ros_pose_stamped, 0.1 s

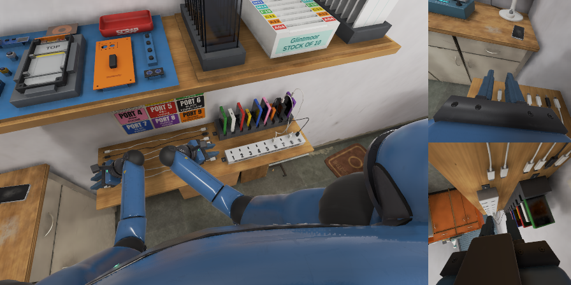R 480 -126 114, 22 -79 -58, 98 18 12, 29. L 475 379 93, 0 87 -50, 100 0 0, 27. Base. Camera 96 -18 839, 50 -14 -86, -27 -96 0
right_pose: {position: {x: 0.4802, y: -0.1263, z: 0.1144}, orientation: {x: 0.589, y: 0.664, z: -0.250, w: 0.387}}
right_gripper: {position: 0.0289}
left_pose: {position: {x: 0.4754, y: 0.3789, z: 0.0925}, orientation: {x: -0.612, y: -0.612, z: -0.354, w: 0.354}}
left_gripper: {position: 0.0268}
base: {forward: 0.0000, left: 0.0000, turn_left: 0.000}

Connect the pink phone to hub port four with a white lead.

right_pose: {position: {x: 0.4808, y: -0.1218, z: 0.0793}, orientation: {x: 0.611, y: 0.650, z: -0.281, w: 0.352}}
left_pose: {position: {x: 0.4777, y: 0.3752, z: 0.0702}, orientation: {x: -0.612, y: -0.612, z: -0.354, w: 0.354}}
base: {forward: 0.0000, left: -0.0002, turn_left: 0.000}
